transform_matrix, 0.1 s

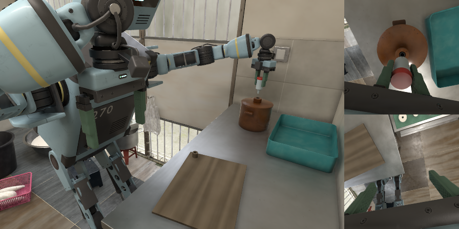R 432 -250 346, 0 0 -100, 0 -100 0, 110. L 477 658 246, 0 0 -100, 90 -44 0, 33. Base. Camera 734 -499 540, -53 75 -40, 82 58 1
right matrix: 1.000 0.001 0.002 0.432 0.001 -1.000 0.001 -0.250 0.002 -0.001 -1.000 0.346; gripper: 0.110
left matrix: 0.444 0.896 -0.002 0.477 0.896 -0.444 -0.001 0.658 -0.001 -0.001 -1.000 0.246; gripper: 0.033
base: 0.000 0.000 0.000

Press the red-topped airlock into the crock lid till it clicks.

left matrix: 0.445 0.896 -0.001 0.478 0.896 -0.445 0.002 0.658 0.001 -0.002 -1.000 0.246; gripper: 0.001
